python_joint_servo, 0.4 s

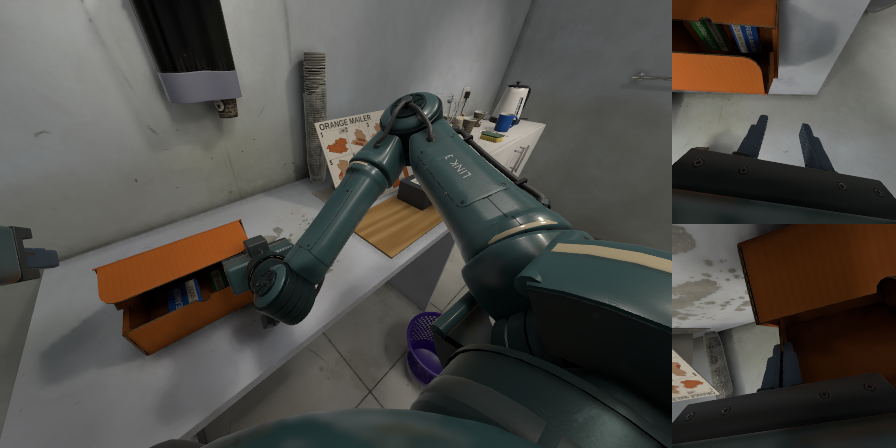R joints 107 27 -125 134 -163 93 124, 474 -100 119, 94 -1 -34, 2 100 3, 2. L joints 146 40 -121 135 -107 69 88, 438 143 254, 78 2 -63, 9 99 14, 45. Torso joints 244. Base. Head -35 37. Camera 100 -50 436, 65 -46 -61, -58 -82 0
right.servo_j([1.864, 0.468, -2.175, 2.339, -2.845, 1.616, 2.171])
right.gripper.move(0.002)
left.servo_j([2.552, 0.703, -2.104, 2.362, -1.873, 1.209, 1.527])
left.gripper.move(0.045)
torso.move(0.244)
base.move(0.000, 0.000, 0.000)
head.move(-0.618, 0.653)

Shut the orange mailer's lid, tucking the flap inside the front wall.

right.servo_j([1.862, 0.471, -2.173, 2.336, -2.836, 1.610, 2.171])
right.gripper.move(0.000)
left.servo_j([2.630, 0.605, -1.975, 2.090, -1.490, 1.259, 0.802])
